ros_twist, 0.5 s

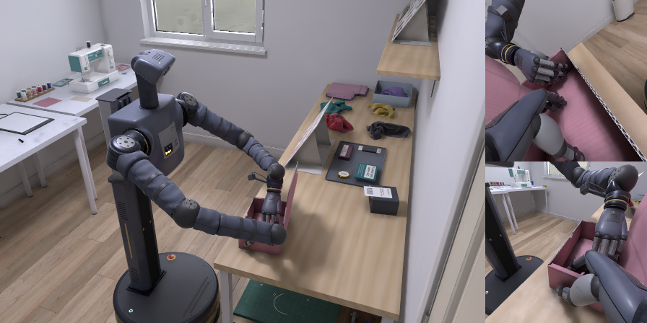R 485 -115 32, -54 -5 -84, -20 98 7, 5, tips 18 37 124, 21 58 124, 4 57 125, -12 58 121, -28 56 109. L 517 39 15, 2 -1 -100, -12 99 -2, 91, tips 14 8 124, 20 -97 125, 3 -100 124, -13 -99 122, -28 -99 105. Base. Camera 907 -1247 1085, -31 81 -50, 93 36 -1

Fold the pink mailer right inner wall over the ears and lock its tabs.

right_twist: {linear: {x: 0.001, y: 0.001, z: -0.008}, angular: {x: 0.00, y: 0.00, z: 0.00}}
right_gripper: {position: 0.000}
right_thumb: {thumb_x: 0.005, thumb_y: -0.012, thumb_z: 0.004}
right_index: {index_x: 0.000, index_y: 0.003, index_z: 0.001}
right_middle: {middle_x: 0.000, middle_y: 0.000, middle_z: 0.000}
right_ring: {ring_x: 0.000, ring_y: -0.003, ring_z: 0.000}
right_little: {little_x: 0.000, little_y: 0.000, little_z: 0.000}
left_twist: {linear: {x: 0.000, y: 0.000, z: 0.000}, angular: {x: 0.00, y: 0.00, z: 0.00}}
left_gripper: {position: 0.088}
left_thumb: {thumb_x: 0.000, thumb_y: 0.000, thumb_z: 0.000}
left_index: {index_x: 0.000, index_y: 0.000, index_z: 0.000}
left_middle: {middle_x: 0.000, middle_y: 0.000, middle_z: 0.000}
left_ring: {ring_x: 0.000, ring_y: 0.000, ring_z: 0.000}
left_little: {little_x: 0.000, little_y: 0.000, little_z: 0.000}
cmd_vel: {linear: {x: 0.000, y: 0.000}, angular: {z: 0.000}}
